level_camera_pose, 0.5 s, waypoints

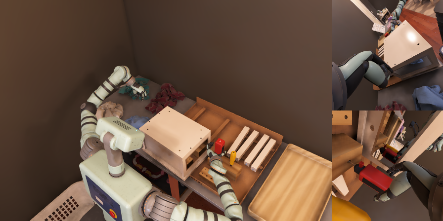R 181 1183 904, 63 30 72, -75 -2 66, 70, tips 12 -2 104, 18 81 105, 3 80 105. L -245 1033 1196, 7 100 -2, -91 7 40, 0, tips 18 -37 67, 15 -40 104, 5 -37 62. Base. Camera 1373, -6 69 72, 100 9 0
R545796476563530572425498566070t500500500i500500500m500500500 L439758549507600498409507540000t500500500i500500500m500500500 B500500500

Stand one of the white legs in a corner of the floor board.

R545787467562542566428497570050t500510500i500492500m500491500 L441757549500600500411500545000i500501501m499500500
